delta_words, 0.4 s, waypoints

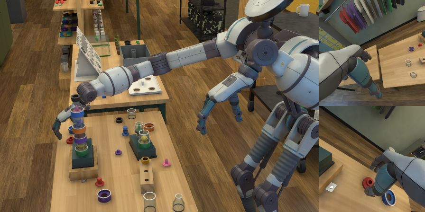R -485 1069 1791, 0 100 0, -98 0 -18, 71, tips 21 12 153, 34 104 155, 9 103 154. L 188 621 1106, -1 100 -1, 90 1 43, 119, tips 22 14 152, 30 -130 154, 6 -130 154. Base. Camera 1123, 0 45 89, 100 1 0

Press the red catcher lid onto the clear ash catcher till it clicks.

R right 5 down 10 away 7 close 11t500506500i500495500m500495500 B500500500
